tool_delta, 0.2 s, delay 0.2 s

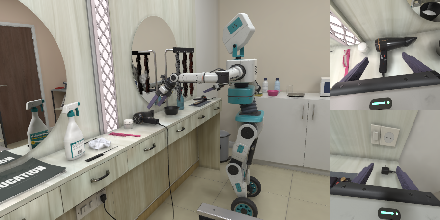R 443 370 2653, -74 42 52, 57 -1 82, 85. L -89 315 1668, -60 75 28, 48 5 88, 128. Base. Camera 1332, -1 21 98, 100 5 0

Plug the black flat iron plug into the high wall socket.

R475505525502500499482 L500500500 B500500500
